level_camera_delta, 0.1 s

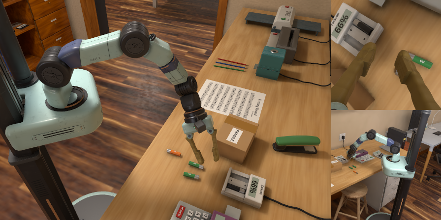R 130 614 487, 31 78 -55, -91 40 6, 30. Camera 703, 0 66 75, 100 0 0

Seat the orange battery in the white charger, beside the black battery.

R479502516510537495500
